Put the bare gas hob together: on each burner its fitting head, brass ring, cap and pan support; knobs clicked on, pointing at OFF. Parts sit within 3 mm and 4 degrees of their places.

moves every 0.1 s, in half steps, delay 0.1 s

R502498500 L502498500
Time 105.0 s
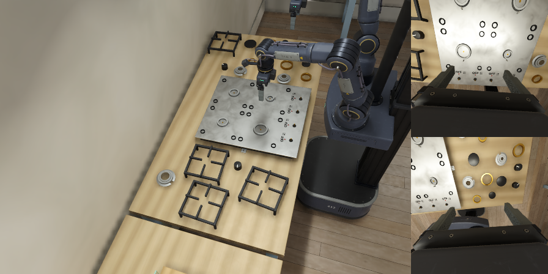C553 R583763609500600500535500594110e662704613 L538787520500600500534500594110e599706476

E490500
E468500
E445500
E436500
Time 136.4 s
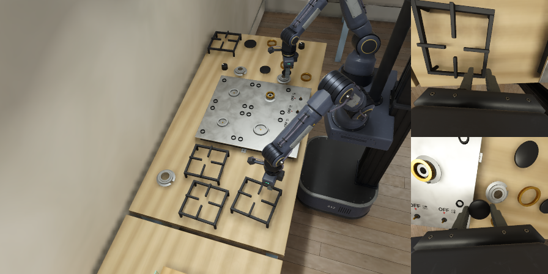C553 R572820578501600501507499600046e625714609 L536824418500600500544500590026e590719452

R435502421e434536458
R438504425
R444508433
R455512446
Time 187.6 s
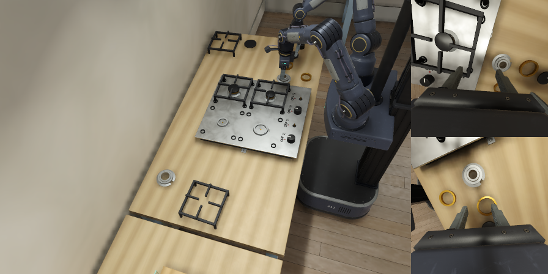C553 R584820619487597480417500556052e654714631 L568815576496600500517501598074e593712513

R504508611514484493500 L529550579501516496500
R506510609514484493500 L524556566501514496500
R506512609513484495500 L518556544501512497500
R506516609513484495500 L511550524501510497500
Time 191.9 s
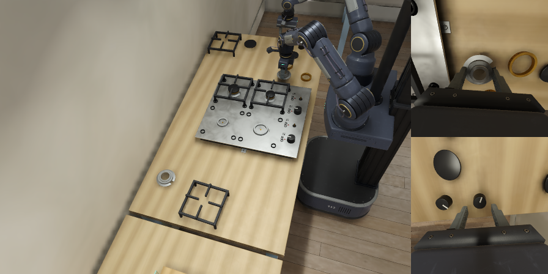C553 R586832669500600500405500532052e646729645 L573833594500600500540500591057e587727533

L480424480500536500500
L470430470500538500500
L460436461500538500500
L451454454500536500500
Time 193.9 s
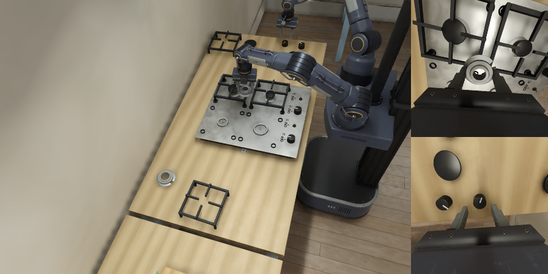C553 R586832669500600500405500532052e646729645 L516811544500600501597500478057e567728489

L441506443501536502500
L439510444499536503500
L441514445499536503500
L442518445500538500500
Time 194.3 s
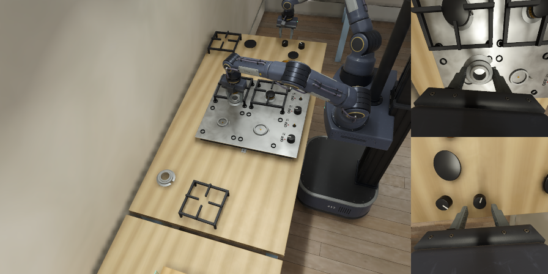C553 R586832669500600500405500532052e646729645 L504812533500600501589500455057e563734484

L445524448500536500500
L451532454500534500500
L461536463501530502500
L474536475501526502500
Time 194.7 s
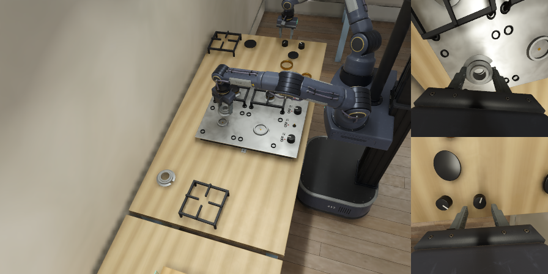C553 R585832669500600500405500532052e646729645 L491818521501600500572500430057e557743482

R502498499 L489534487500520500500
L498520494
hold
hold
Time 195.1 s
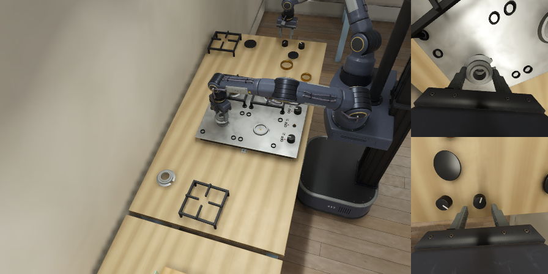C553 R586832669500600500405500532052e646729645 L487825517501600500561500421057e554749481

hold
L502498499500502500500
hold
R502510499500498500500 L503506501e497510497
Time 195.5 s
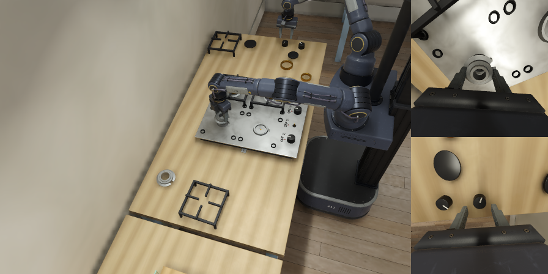C553 R586832669500600500405500532052e646729645 L487825517501600500560500420057e554748481

R499530498e490520514 L504518501500498500500
R499544498e485528518 L504528499
R499546498e485528516 L501526497
R501538497 L501522497
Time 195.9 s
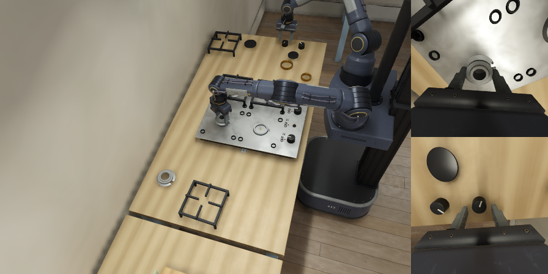C553 R585839669500600500405500532052e645733647 L487830517501600500561500421057e553750481

R501526497 L502514499
R502514499 L502506499
R502504499
hold
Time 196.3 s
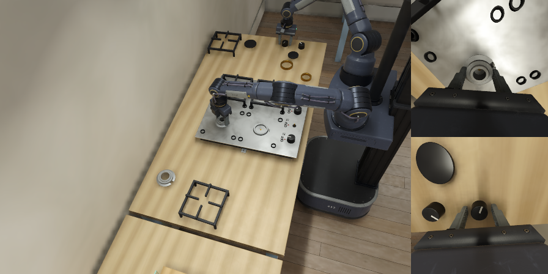C553 R585845669500600500405500532052e643736649 L487833517501600500561500421057e553752481

R501498497500500500468 L502500499500500500517
hold
hold
hold
R502498499
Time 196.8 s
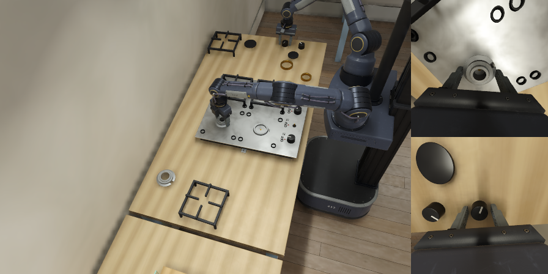C553 R585845669500600500405500532042e643736649 L487833517501600500561500421074e553752481

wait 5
L502498499
hold
hold
R501468491502504499500 L504472499501494502500
R503440478502510499500 L506446498501488502500
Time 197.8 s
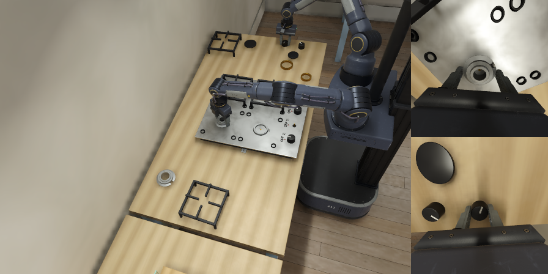C553 R585845669500600500405500532036e643736649 L487833517501600500561500421074e553752481

R503428450500518500500 L509432495500480500500
R503434427498524501500 L512432491500470500500
R502444408500528500500 L517428488500464500500
R505458398500528500500 L525430480500464500500
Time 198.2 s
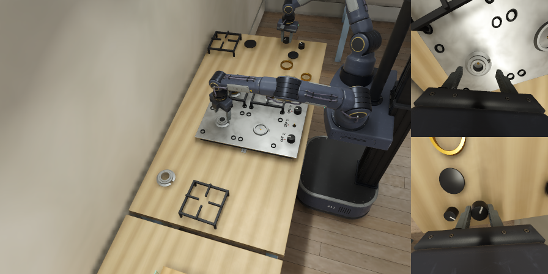C553 R585831660500600500410500543036e646726642 L488820517500600500572500431074e556745480

R503470392498528501500 L532434476500464500500
R505478390498528501500 L540440470500464500500
R505484390499530498500 L548450468499464498500
R504488388499530498500 L554458461499462498500
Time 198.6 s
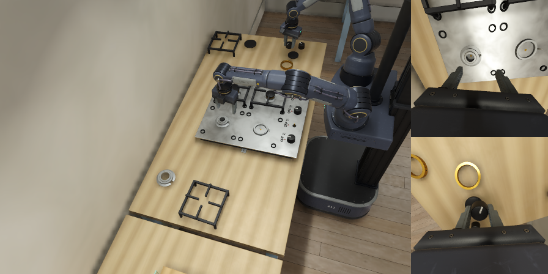C553 R586825637500600500421499561036e648717632 L495806512500600500588501453074e564734476

R503492386498530501500 L559470457500462500500
R505496385498530501500 L562478454500462500500
R506498387498530501500 L563488456502464499500
R504498388498530501500 L563494456502464499500
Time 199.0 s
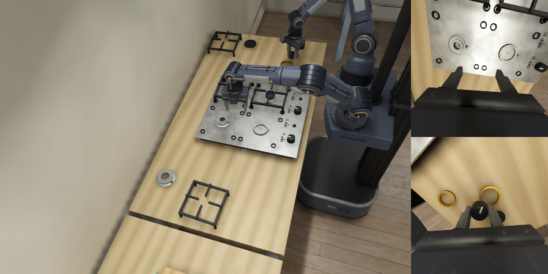C553 R587823612500600500437500577036e645713624 L507799503500600500598500480074e575723469

R506500387500530500500e464496471 L565498455500462500500
R506500387500528500500 L565498455499462498500
R504500388498530501500 L565498455499464498500
R504502388498530501500 L563498456500466500500
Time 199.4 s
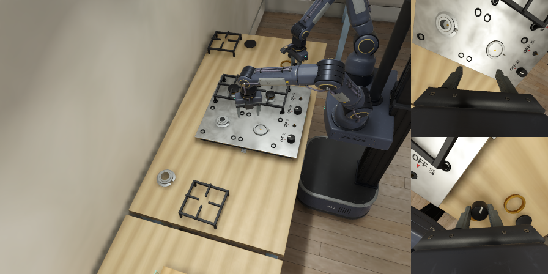C553 R587823588500600501454499589036e637711617 L520799493500600500600500508074e588715463

R506504387498530501500 L559498457500466500500
R505504392498528501500 L554498461500468500500
R503504397498528501500 L545498471500474500500
R503506409500526500500 L535498479499482498500
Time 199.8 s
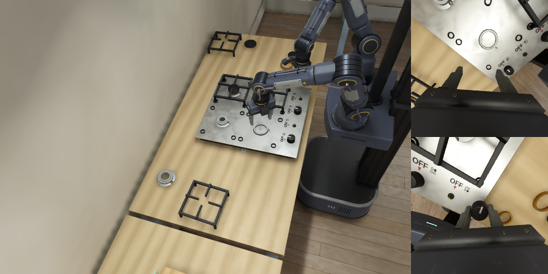C553 R588824564500600500475500597036e627711605 L532799484499600500594501533074e601709461

R505512426500520500500 L519498489
R504514445498514501500 L508498497500498500500
R502508471498508501500
hold
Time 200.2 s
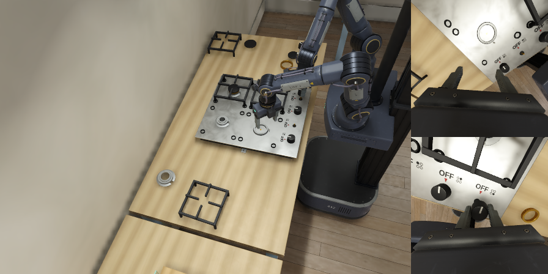C553 R588826547500600501490499600036e620712592 L537799481500600500591500541074e606708461

hold
hold
R503500501
hold
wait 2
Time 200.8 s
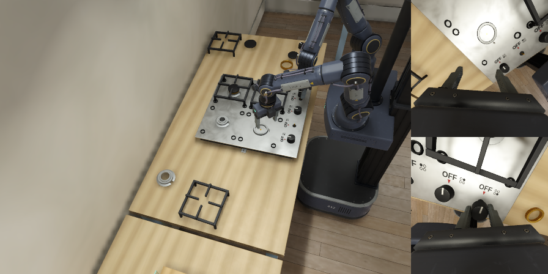C553 R588827546500600500491500600036e620713592 L537799481500600500591500541074e606708461

hold
R501508504500502500500
R501516504500504500500
R501520504
R501522502
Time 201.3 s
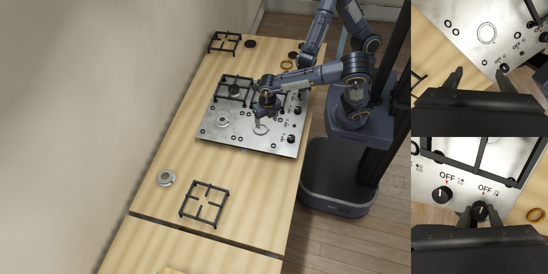C553 R588829546500600500493500600036e619713591 L537799481500600500591500541074e605708461

R503522501
R503520501
R503518501
R503516501
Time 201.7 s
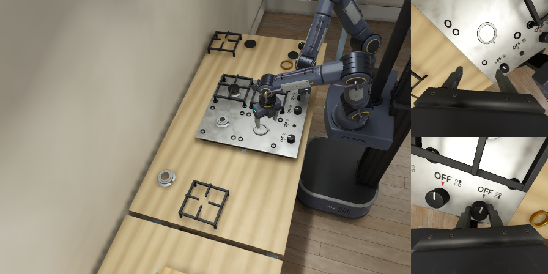C553 R588834547500600500493500600036e616715589 L537799481500600500591500541074e606708461

R503516501
R503520501 L501500502
R503522501
L501498502
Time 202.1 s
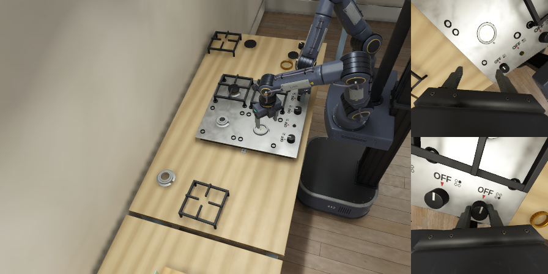C553 R588834547499600500493500600036e615715588 L537799481500600500591500541074e605708461

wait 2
R503526501
R503528501
R503528501
hold
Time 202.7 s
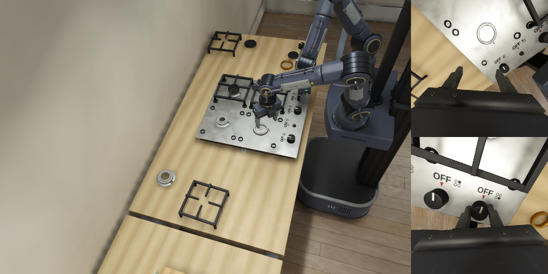C553 R588834547499600500493499600036e615715588 L537799481500600500591500541074e605708461

hold
R503516501
R503506501
R503500501
R503496501
hold
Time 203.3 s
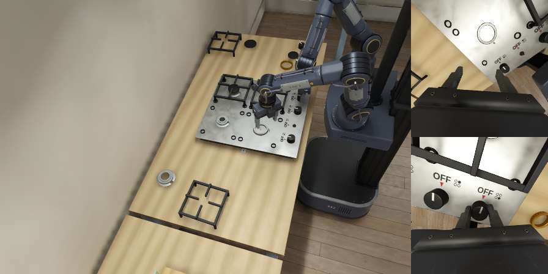C553 R588834547500600500493500600036e616715588 L537799481500600500591500541074e605708461

R502496499500500500516
hold
R502498499
hold
hold
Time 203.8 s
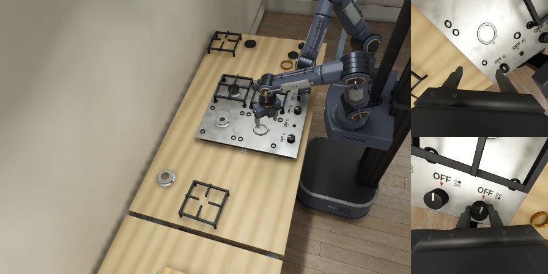C553 R588834547500600500493500600041e616715588 L537798481500600500591500541074e605708461

hold
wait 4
R503500503
R504502505
hold
